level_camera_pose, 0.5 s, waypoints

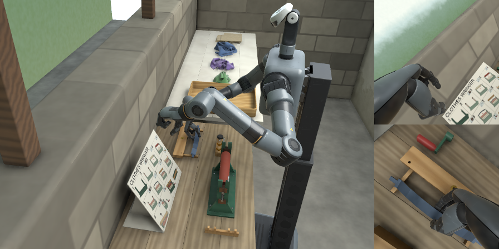R 90 1170 1725, 68 71 -16, -71 70 6, 14, tips 17 38 123, 26 70 125, 6 68 125, -13 40 67. L -62 723 1113, -23 96 14, 83 27 -49, 18, tips 17 -22 123, 26 -70 125, 6 -43 74, -13 -40 67. Base. Camera 1225, 1 53 85, 100 -2 0
R523793681568571484429570506014t500500500i500500500m500500500r500500500 L485681528477596514583527451018t500500500i500500500m500500500r500500500 B500500500

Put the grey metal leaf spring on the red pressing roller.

R523784681576562479436577499006t501507498i500495499m500495498r500500499 L485681528477596514583527451019m500500499
